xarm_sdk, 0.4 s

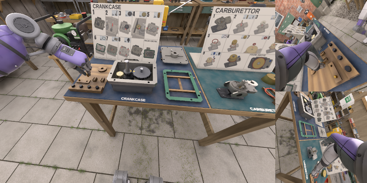R 348 -385 242, 27 -32 -91, 76 65 0, 96, tips 15 -12 123, 21 106 124, 4 106 125, -13 107 122. L 509 307 55, 21 -1 -98, -4 100 -2, 0, tips 15 -38 124, 16 -57 126, 6 -44 68, -10 -39 61. Base. Camera 186 10 352, 63 8 -77, 13 -99 0
right.set_servo_cartesian([347.6, -385.4, 242.3, 179.9, 25.0, 130.1])
right.set_gripper_position(850)
right.move_thumb(15.0, -12.1, 123.1)
right.move_index(21.1, 105.7, 124.2)
right.move_middle(4.0, 106.3, 125.3)
right.move_ring(-12.5, 106.7, 121.6)
left.set_servo_cartesian([509.4, 307.3, 54.7, -179.1, 11.8, -177.3])
left.set_gripper_position(0)
left.move_thumb(15.3, -37.5, 124.3)
left.move_index(16.0, -56.9, 125.8)
left.move_middle(6.1, -43.7, 68.1)
left.move_ring(-10.2, -39.3, 60.8)
base.move(0.0, 0.0, 0.0)

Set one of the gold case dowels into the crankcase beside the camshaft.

right.set_servo_cartesian([348.0, -385.6, 242.1, 179.9, 25.0, 130.2])
right.move_thumb(14.9, -12.0, 123.1)
left.set_servo_cartesian([584.9, 244.7, 102.7, -179.1, 11.8, -177.3])
left.move_thumb(16.0, -42.7, 122.6)
left.move_index(16.6, -52.4, 124.6)
left.move_middle(6.0, -43.6, 67.9)
